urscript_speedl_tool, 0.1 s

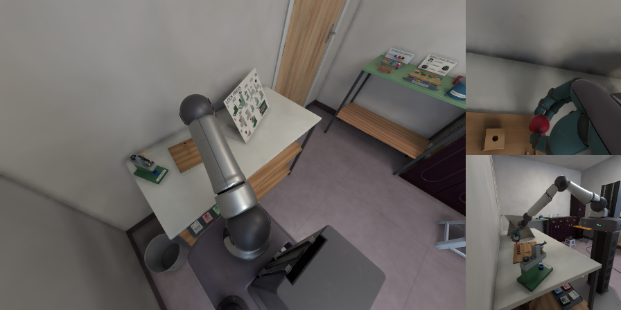R -148 757 779, 0 100 0, -8 0 100, 22, tips 15 29 124, 24 66 126, 6 66 125, -10 40 59, -21 40 54. Base. Camera 806, 0 80 60, 100 0 0

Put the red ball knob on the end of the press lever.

speedl(in_tool([0.000, -0.002, -0.005, 0.00, 0.00, 0.00]), a=5)
rq_move(235)
set_thumb([0.000, 0.000, 0.000])
set_index([0.000, 0.000, 0.000])
set_middle([0.000, 0.000, 0.000])
set_ring([0.000, 0.000, 0.000])
set_little([0.000, 0.000, 0.000])
set_base([0.000, 0.000, 0.00])
